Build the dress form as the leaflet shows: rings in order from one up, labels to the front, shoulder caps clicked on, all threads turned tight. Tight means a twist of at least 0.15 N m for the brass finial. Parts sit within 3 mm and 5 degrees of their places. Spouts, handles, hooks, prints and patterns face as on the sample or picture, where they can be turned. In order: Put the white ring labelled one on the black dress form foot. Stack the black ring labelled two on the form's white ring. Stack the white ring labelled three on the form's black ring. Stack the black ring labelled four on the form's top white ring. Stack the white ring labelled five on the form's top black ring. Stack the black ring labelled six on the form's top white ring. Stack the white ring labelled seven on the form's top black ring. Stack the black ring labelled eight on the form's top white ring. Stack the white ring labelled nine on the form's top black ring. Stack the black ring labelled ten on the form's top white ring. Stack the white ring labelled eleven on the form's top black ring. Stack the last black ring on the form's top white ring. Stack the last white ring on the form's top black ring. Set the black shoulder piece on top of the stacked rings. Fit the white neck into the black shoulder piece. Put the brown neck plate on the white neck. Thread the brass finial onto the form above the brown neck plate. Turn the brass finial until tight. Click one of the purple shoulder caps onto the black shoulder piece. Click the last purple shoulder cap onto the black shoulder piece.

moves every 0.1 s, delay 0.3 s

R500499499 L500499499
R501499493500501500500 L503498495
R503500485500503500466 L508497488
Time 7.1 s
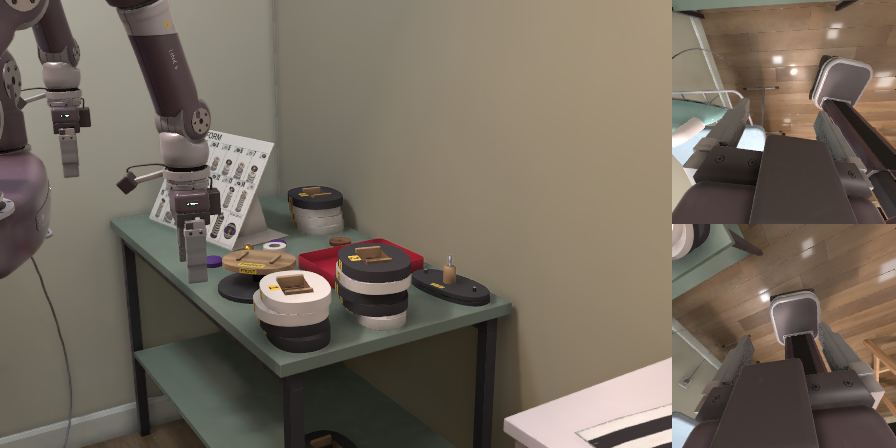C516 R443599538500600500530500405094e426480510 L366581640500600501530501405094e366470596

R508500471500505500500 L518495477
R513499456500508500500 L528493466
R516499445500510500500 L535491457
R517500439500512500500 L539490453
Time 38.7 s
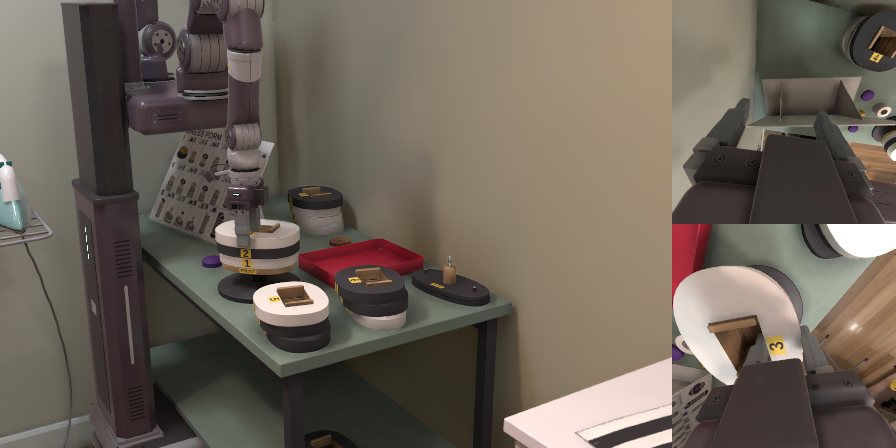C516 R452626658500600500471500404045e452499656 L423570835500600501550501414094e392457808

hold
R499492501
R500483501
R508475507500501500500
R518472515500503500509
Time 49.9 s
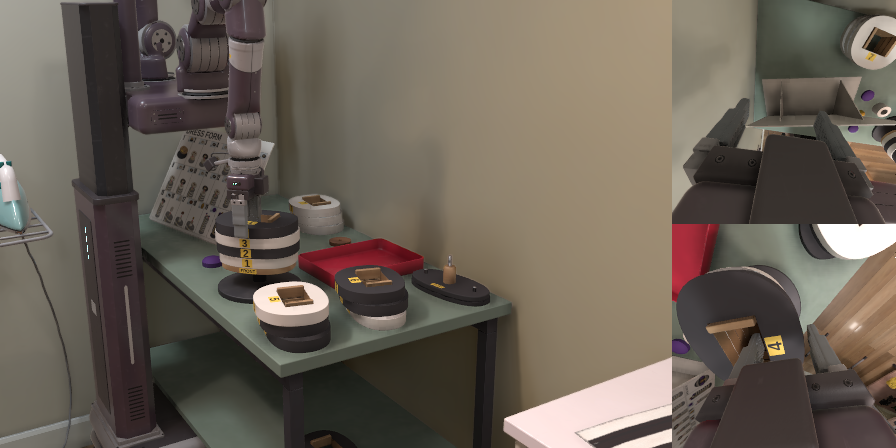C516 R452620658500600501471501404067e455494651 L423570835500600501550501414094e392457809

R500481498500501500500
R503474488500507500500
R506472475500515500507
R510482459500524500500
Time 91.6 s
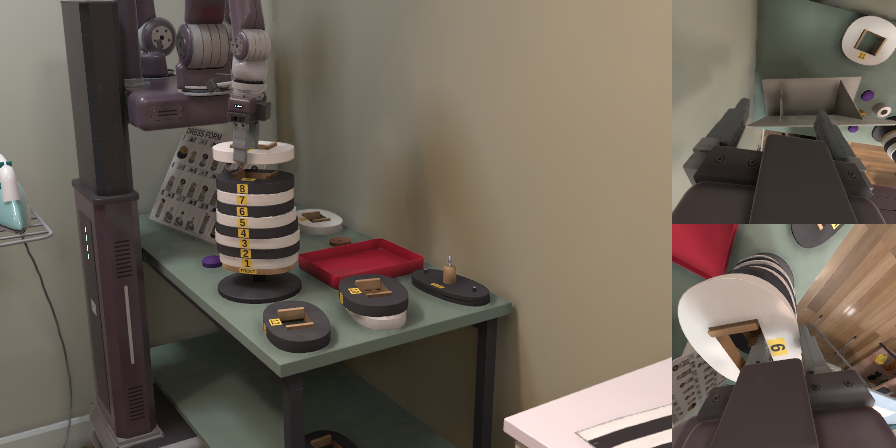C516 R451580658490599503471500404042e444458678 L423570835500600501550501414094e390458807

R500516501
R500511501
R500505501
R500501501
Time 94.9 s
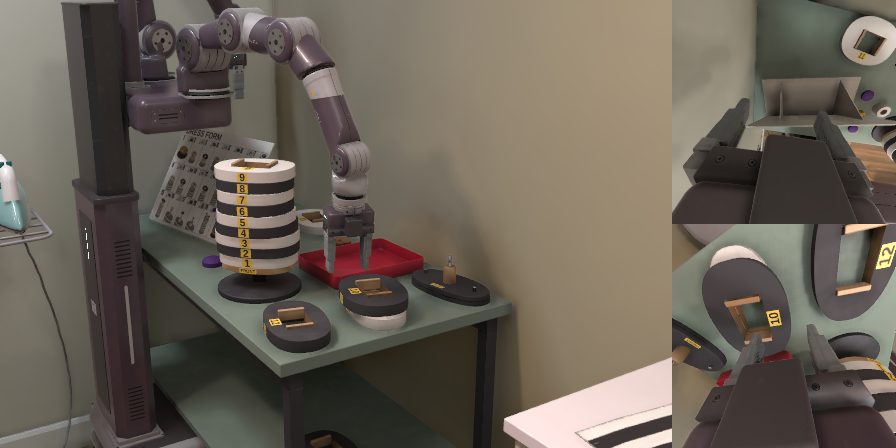C516 R505634634496599511404499474063e478519657 L423570835500600500550501414094e389460806

R499500500
hold
R499500501
R500505501
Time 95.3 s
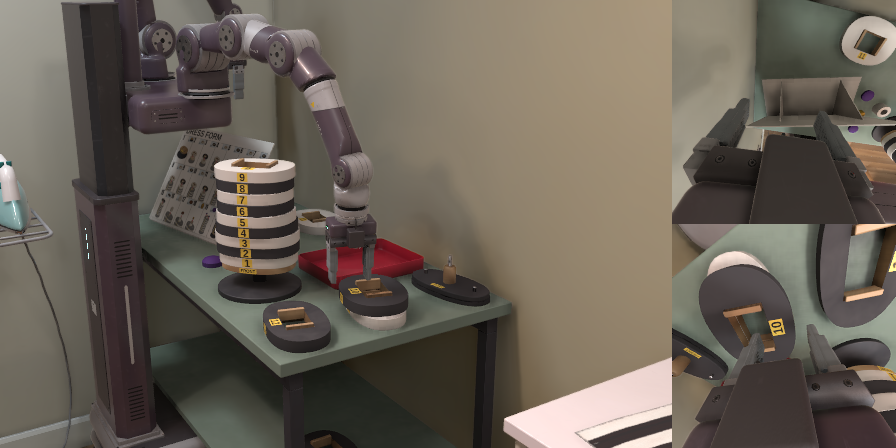C516 R506638633497599510403500476063e478525657 L423570835500600500550501414094e389460806

R501511501
R501517501
R501521501
R500518501
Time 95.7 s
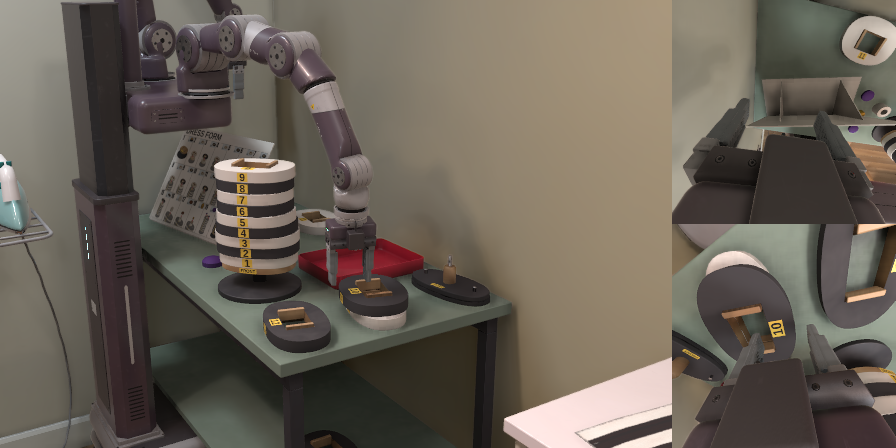C516 R506640633497599510403500476063e478526657 L423570835500600501550501414094e389460806

R500512500
R500506500
R499503501
hold
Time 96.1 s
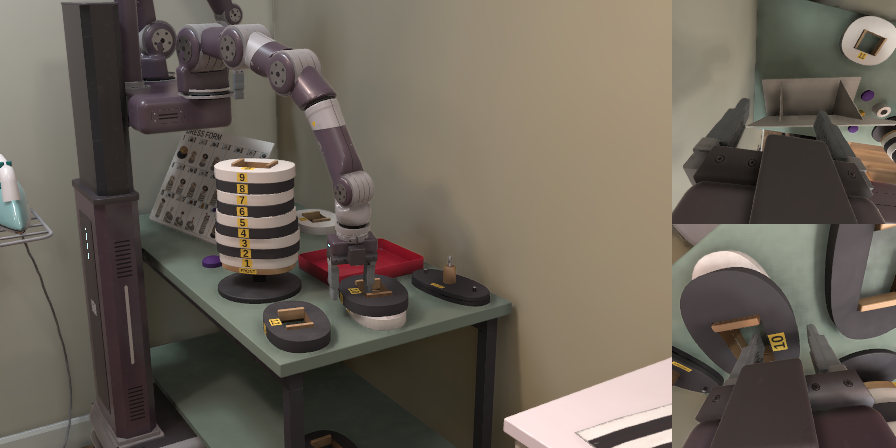C516 R507648633497599510403500476063e479535657 L423570835500600501550501414094e389460806

R499500501500500500460
R499499500500500500460
R499499500500500500460
R499498501500500500490
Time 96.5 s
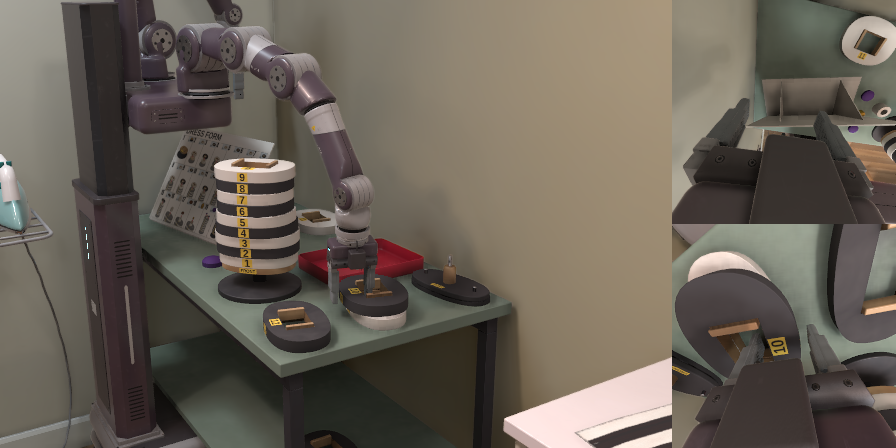C516 R507649633497599510403500476063e478537657 L423570835500600500550501414094e389460806

R499497501500500500490
R500490501500500500490
R499480500
R497465501500498499500
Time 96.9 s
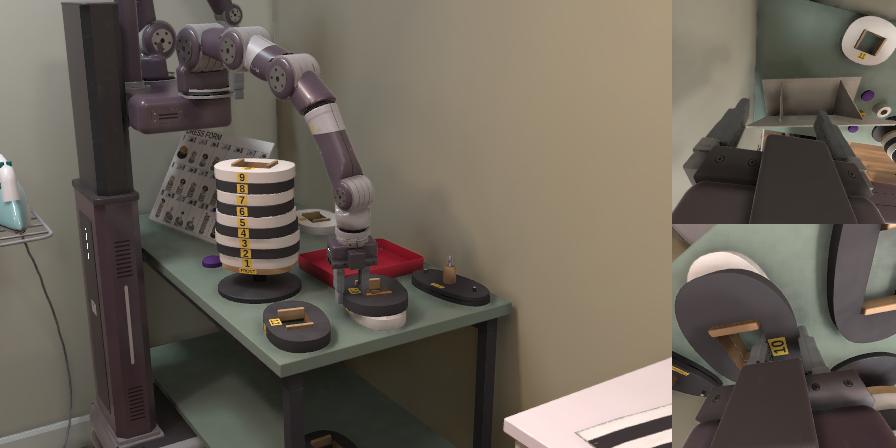C516 R507649633497599510403500476040e478537657 L423570835500600501550501414094e389460806

R494453502500497500500
R492443503500496500500
R490439504500496500500
R489437505501495501500
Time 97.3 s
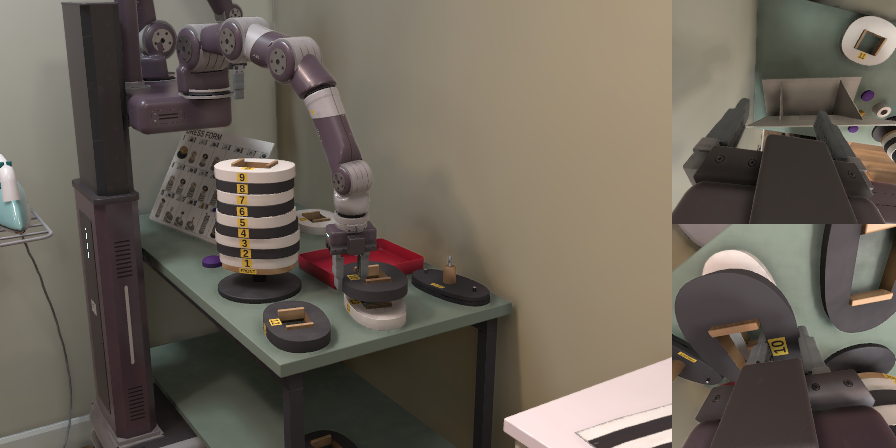C516 R506639633498600510403501474040e479529657 L423570835500600501550501414094e389460806

R489437504501495501500
R488438504501495501500
R488438505501494500500
R486438506500493500500
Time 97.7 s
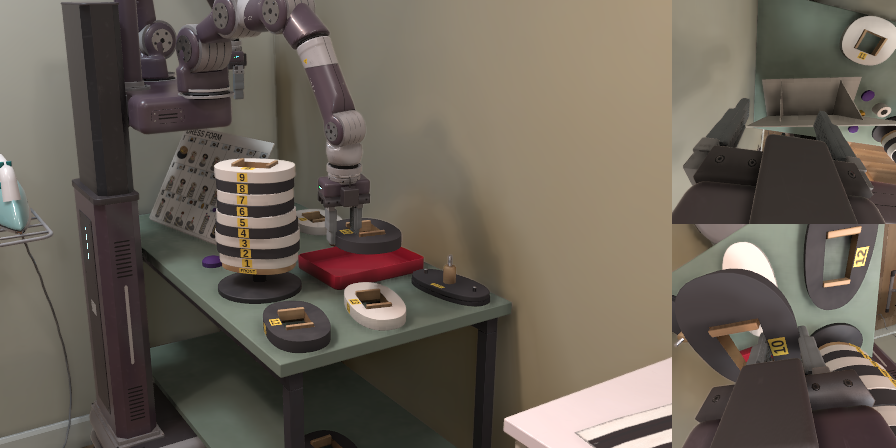C516 R502615635497600509405500468040e476505659 L423570835500600501550501414094e389460806

R482441508500491501500
R471451513501486501500
R459463518501479501500
R449477522500474501500
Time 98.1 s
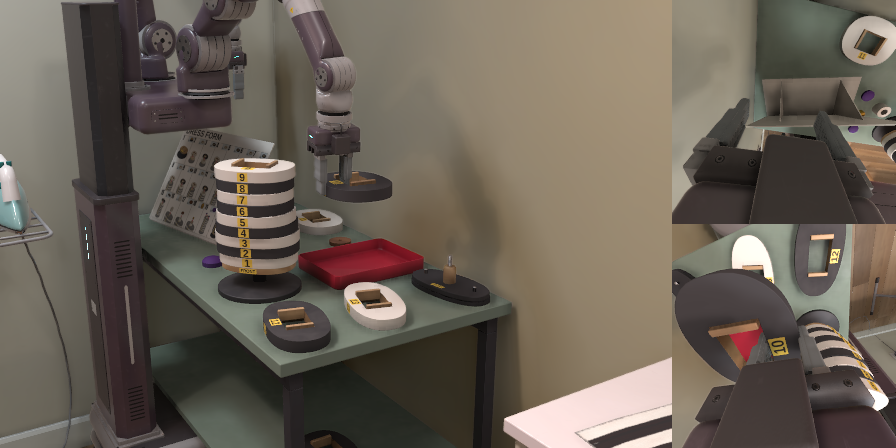C516 R497589637497600509409501459040e468483665 L423570835500600501550501414094e389460806

R445487525500471501500
R444493527501470501500
R446495528501470501500
R453495526500474501500
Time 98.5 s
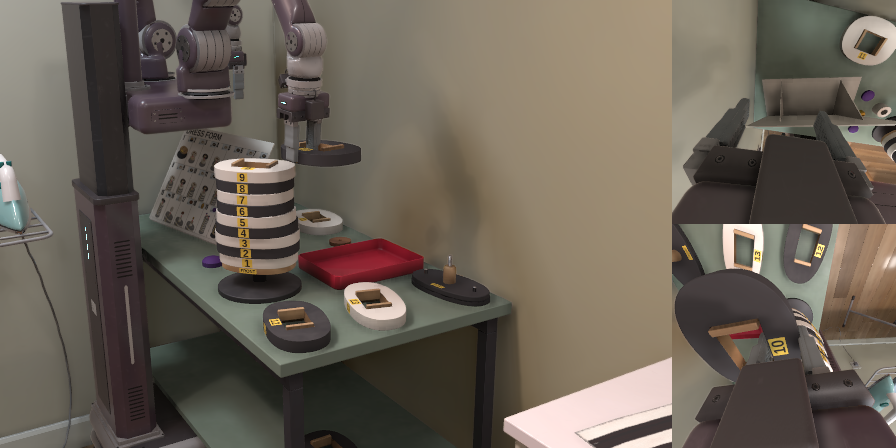C516 R479576644494600507426500433040e457467674 L423570835500600501550501414094e389460806

R460496523500478501500e482485514 Le500501500
R471497517500484501500
R482498511500489501500
R491499506
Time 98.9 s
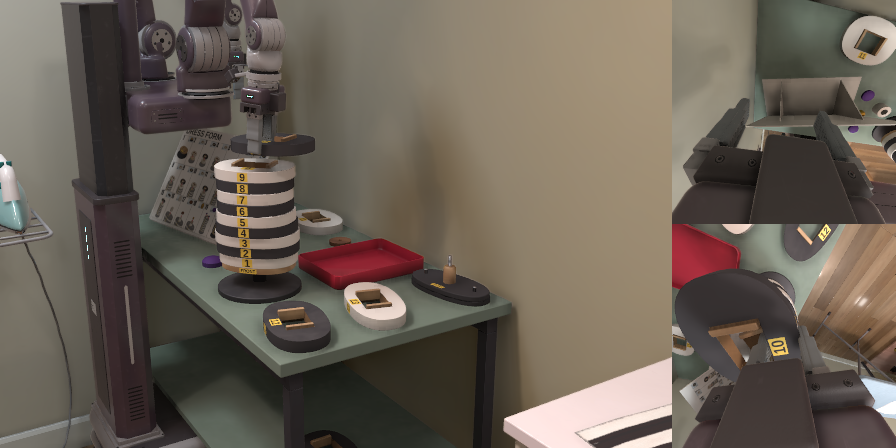C516 R459575655492600504458500409040e445459682 L423570835500600501550501414094e389460806

hold
hold
hold
R500506500501499500500
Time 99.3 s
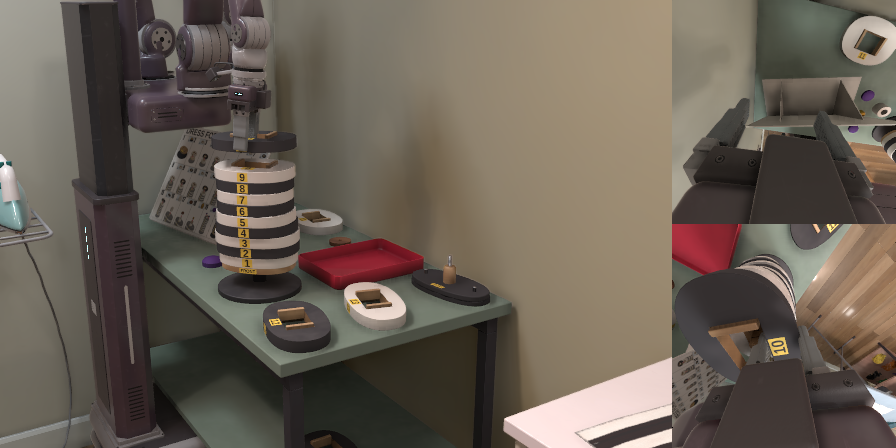C516 R452574659490600502471499404040e441456685 L423570835500600501550501414094e389460806

R500514500
R500518500
R500518500
R500515501
R500511501
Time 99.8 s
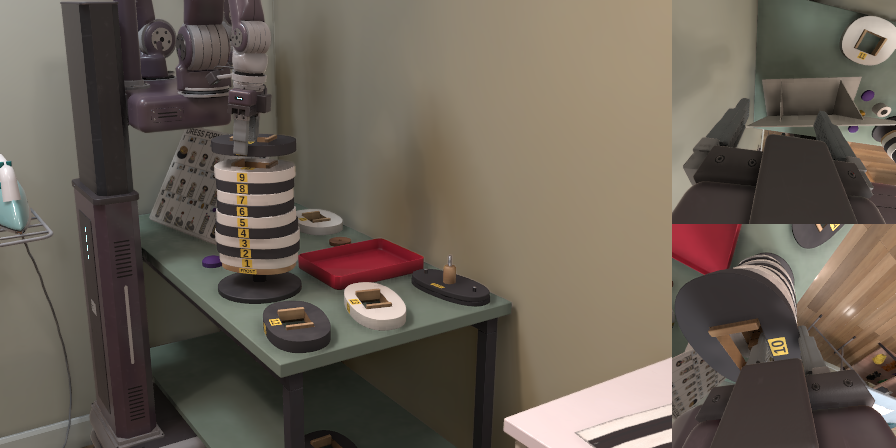C516 R452577659490599503471500404040e442457682 L423570835500600500550500414094e389460806

R499506502
R499501501
hold
hold
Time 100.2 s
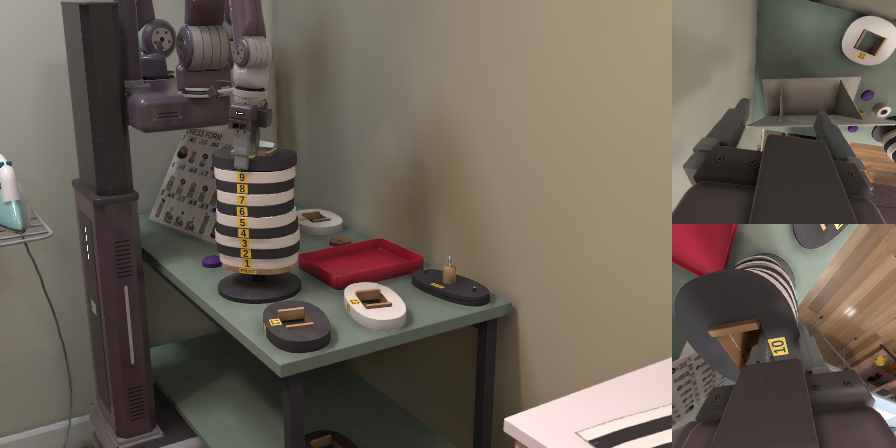C516 R452584659490599503471500404040e445462677 L423570835500600501550501414094e389460806

R500501501500500500518
hold
hold
hold
R499494501
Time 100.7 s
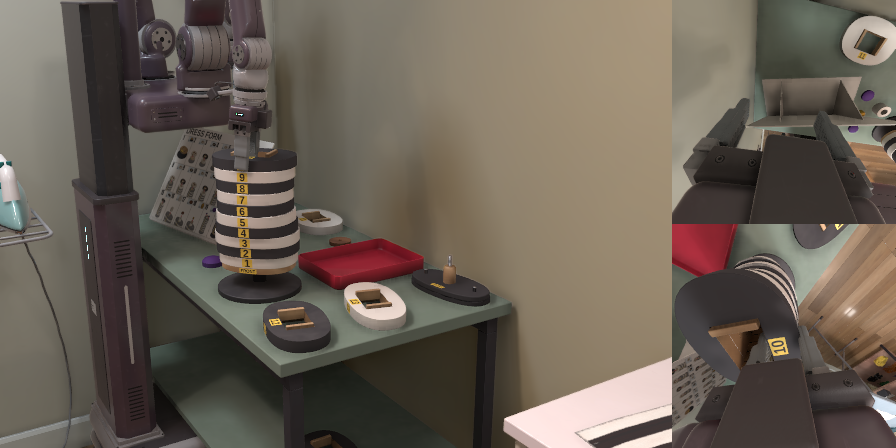C516 R452584659490599503471500404040e446462677 L423570835500600500550501414094e389460806

R499485501
R505476505500501500500
R516471513500503500500
R530476525500506500500
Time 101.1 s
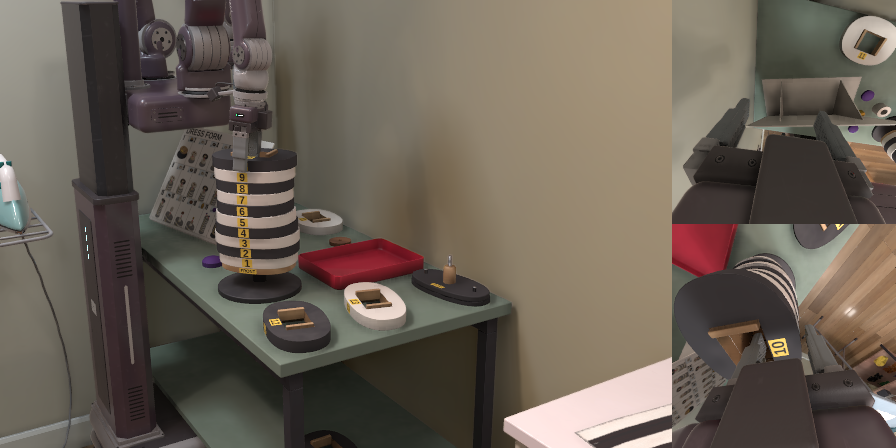C516 R452584659490599503471500404058e445462677 L423570835500600501550501414094e389460806

R541487536500508500500
R546496544501509499500
R547499548501510499500
R544502550501511499500
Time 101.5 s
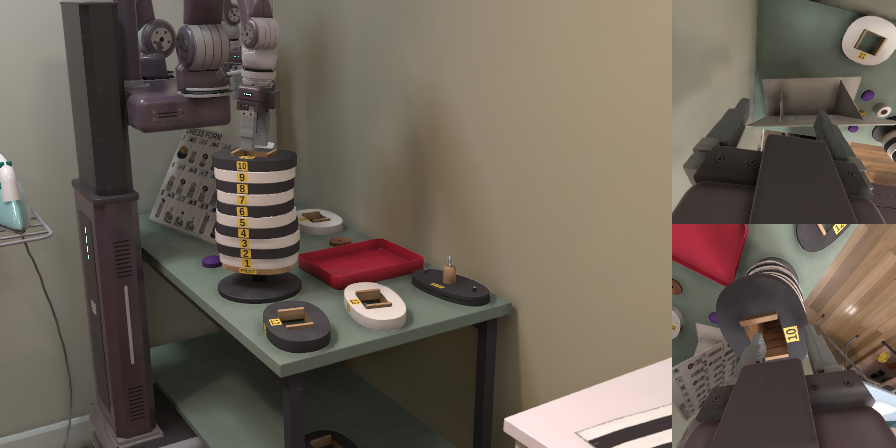C516 R458574664490599503467500406058e444455688 L423570835500600501550501414094e389460806

R540506552501511499500
R534514554502511499500
R529523553502511499500
R524532552501510499500
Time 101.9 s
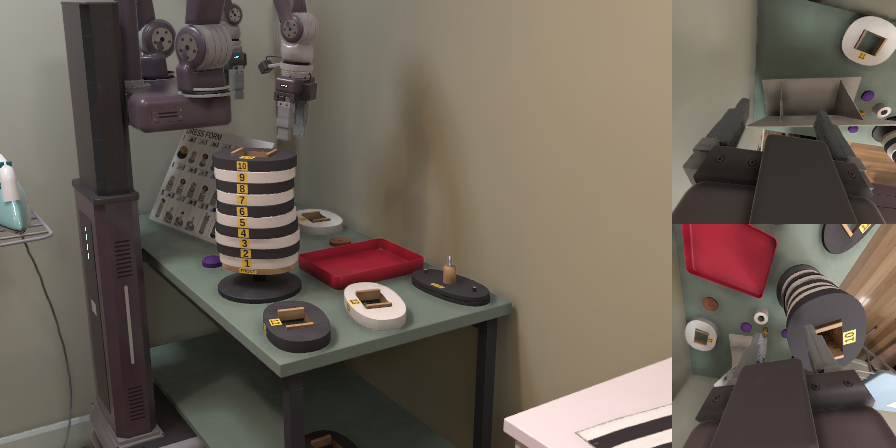C516 R477573683490599504454499411058e453456697 L423570835500600501550501414094e389460806

R519537551501510499500
R515539551501510499500
R510539551502510499500
R506539552502510498500
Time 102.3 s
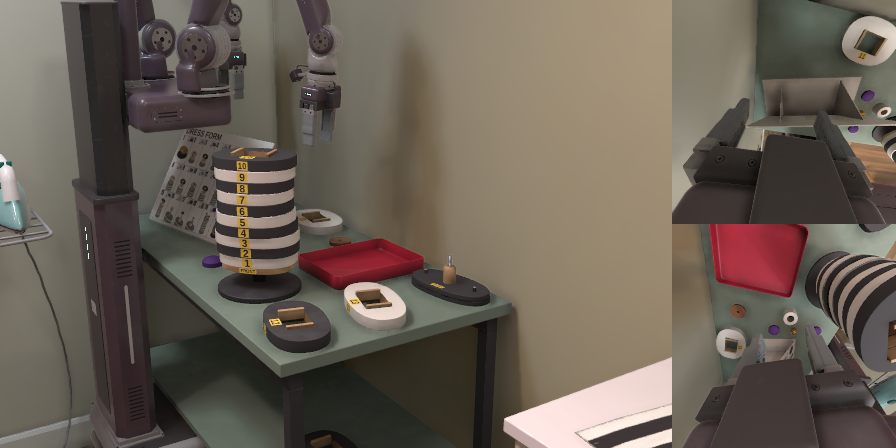C516 R489582704491599505441498419058e467462706 L423570835500600501550501414094e389460806

R502539553501510498500
R498538552501510499500
R495537552501509499500
R491537552501509499500
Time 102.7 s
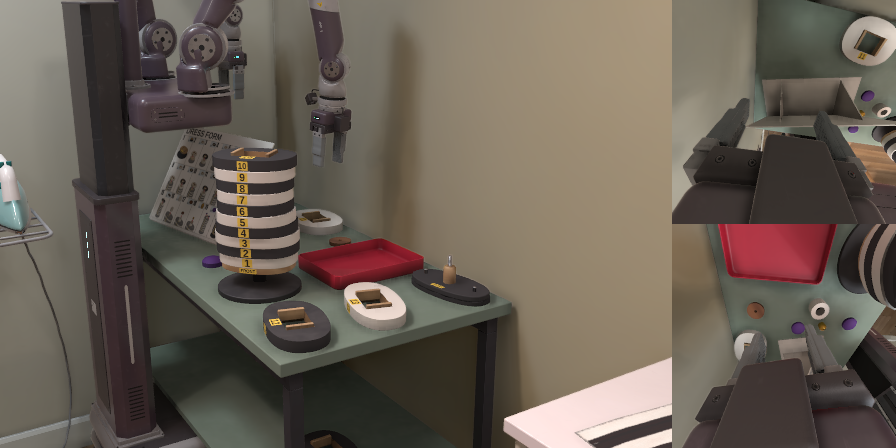C516 R494599726492599507430499428058e480475719 L423570835500600501550501414094e389460806

R488536552501509500500
R485535552501509500500
R482535551501509499500
R478535551501509499500
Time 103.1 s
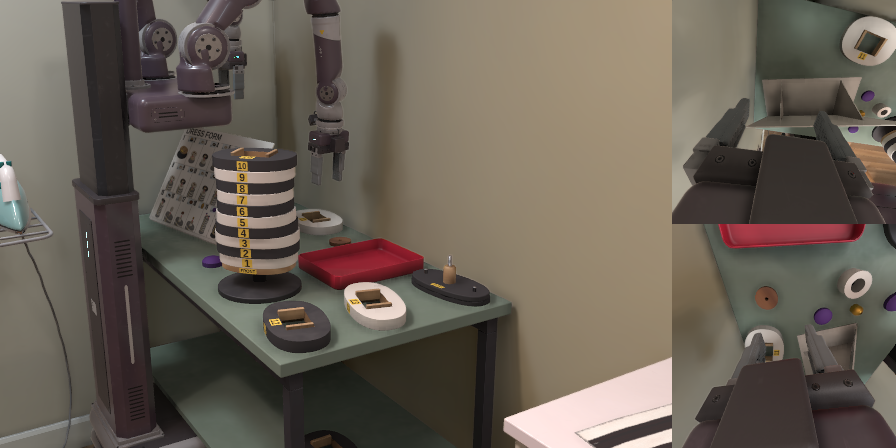C516 R492615747493600507421499438058e483490738 L423570836500600501550501414094e389460806

R476533550502509499500
R476530546502508500500
R478526540501507500500
R482520531501505500500
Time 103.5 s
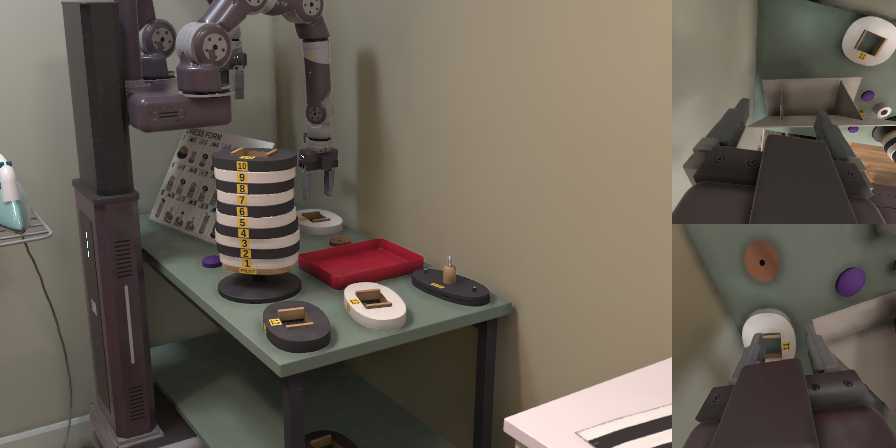C516 R485630769495600508414499449058e478505756 L423570836500600501550501414094e389460806

R487514522501503500500
R491508512501502500500
R496503505
hold
